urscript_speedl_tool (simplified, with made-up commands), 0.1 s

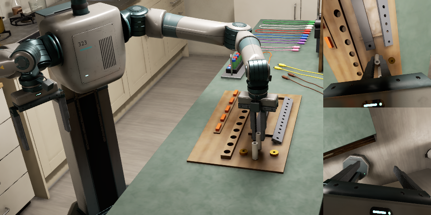R -430 693 1203, 0 100 0, -79 0 -62, 128. L 247 900 1414, 0 100 0, 91 0 -42, 19. Base. Camera 960, -5 47 88, 99 11 0

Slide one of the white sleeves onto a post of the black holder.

right: speedl(in_tool([0.000, 0.000, 0.000, 0.00, 0.00, 0.00]), a=5)
right: rq_move(0)
left: speedl(in_tool([0.003, -0.009, -0.090, 0.00, 0.00, 0.00]), a=5)
left: rq_move(255)
set_base([0.000, 0.000, 0.00])
